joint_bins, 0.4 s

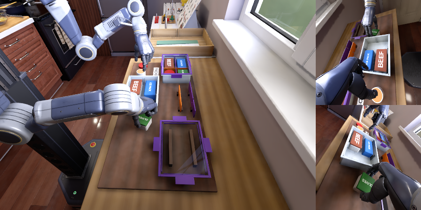R joints -6 11 0 88 32 -81 -62, 444 -67 53, 1 0 -100, 39 92 0, 53, tips 15 11 125, 24 80 125, 6 80 126, -10 40 66, -21 39 60. L joints 27 19 -14 98 32 -110 -54, 406 227 126, -24 10 -97, -55 80 22, 46, tips 15 -5 124, 15 -88 125, 6 -44 74, -10 -40 66, -21 -39 59. Torso joints 731. Base. Camera 529 -445 513, -4 70 -71, 100 3 -3

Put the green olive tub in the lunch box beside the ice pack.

128 129 128 133 127 123 131 96 129 139 126 127 122 127 128 122 126 128 128 125 129 128 126 142 128 150 123 138 127 155 122 128 128 128 128 128 128 128 128 128 128 128 128 128 128 128 128 128 128 128
